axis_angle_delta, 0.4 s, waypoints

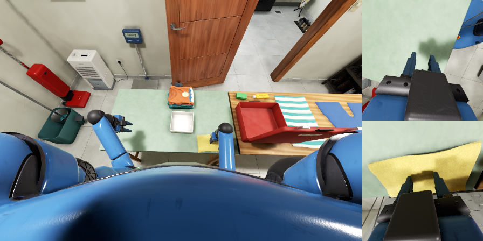R 354 -244 849, 0 0 -100, 6 -100 0, 55. L 408 334 971, 17 -31 -94, -99 -3 -17, 34. Base. Head 0 63. Camera 93 0 1692, 45 0 -89, 0 -100 0

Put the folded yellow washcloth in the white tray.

right position: 0.0 -0.1 -1.2; rotation: -0.67 -0.71 -0.22 0.1; gripper: 5.2
left position: 0.0 0.0 0.0
base: 0.0 0.0 0.0
head: 0.1 0.0
